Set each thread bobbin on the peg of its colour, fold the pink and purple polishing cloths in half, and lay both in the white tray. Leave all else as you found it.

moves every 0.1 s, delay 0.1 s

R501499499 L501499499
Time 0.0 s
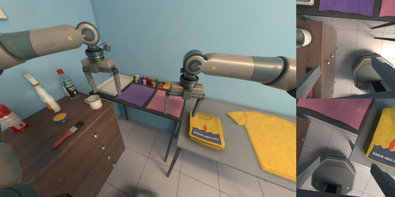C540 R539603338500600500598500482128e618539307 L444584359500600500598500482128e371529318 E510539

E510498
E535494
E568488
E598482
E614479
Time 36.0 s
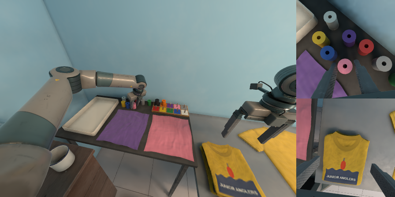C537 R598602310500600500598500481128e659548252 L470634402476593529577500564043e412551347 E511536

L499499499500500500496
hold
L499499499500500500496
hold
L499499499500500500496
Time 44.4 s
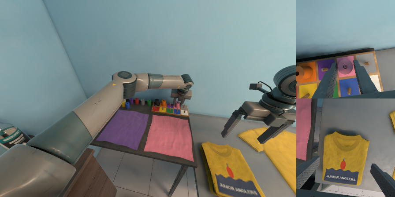C537 R597602310500600500598500481128e658548253 L556631401508593537598500479041e472556346 E511536

L498478490
L496474490
L492471490
L482471491500499500500
L472473492500498500500
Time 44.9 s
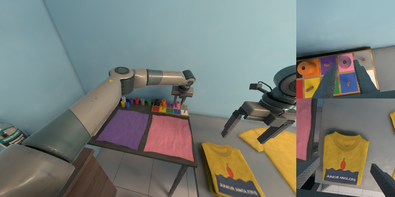C537 R597602310500600500598500481128e658548253 L556623398508593537598500479041e470551346 E511536

L461480494500494500500
L453489496500490500500
L449495498500487500500e463489504
L446498499499485500500
L443498499499485500500
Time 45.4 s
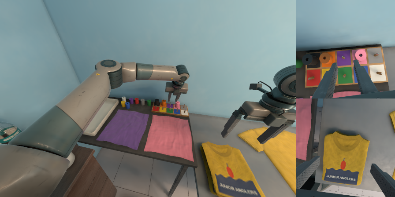C537 R597602310500600500598500481128e658548253 L542616396505592538599500487041e457545348 E511536

L441499499499485500500
L440499499500485500500
L439499500500484500500
L438499500500484500500
L438500500499485500503
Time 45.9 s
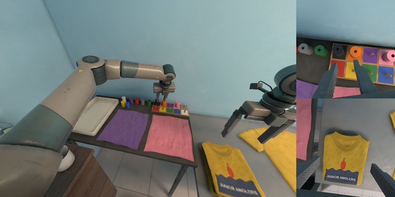C537 R598602310500600500598500481128e659548252 L520616397497592538600500508041e440541349 E511536

L437500500499485500500
L437500500499485500500
L438499500500484500500
L439499500500484501500
L440500500500485501500
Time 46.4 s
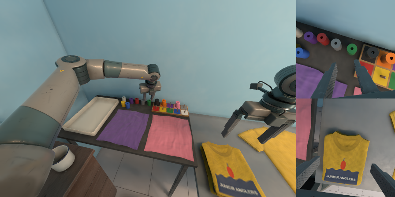C537 R598602310500600500598500481128e659548252 L496616397490593536596499528044e422541347 E511536

L442500501500485501500
L445500501500485500500e468499491
L450500501500486500500
L456500501499488500500
L462502501499491500500
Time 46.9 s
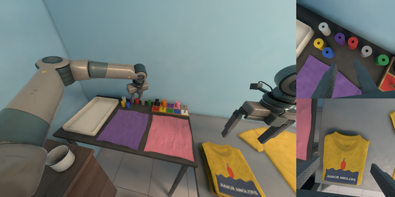C537 R598602310500600500598500481128e659548252 L474616398482593534588500547044e408541344 E511536

L469507501500494500500
L475512501
L481514500
L485512501
L491508500
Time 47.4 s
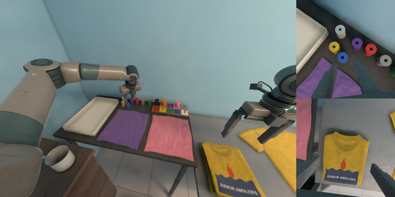C537 R598602310500600500598500481128e659549252 L462619399480593532584500554044e400543341 E511536

hold
hold
hold
hold
L498502500
L498506502
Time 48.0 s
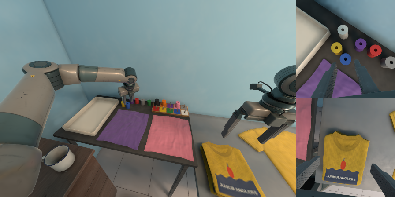C537 R598602310500600500598500481128e659549252 L460622399480593532584500554044e398544341 E511536

L496511504
L496516505
L495518506
L495519506
L495520506
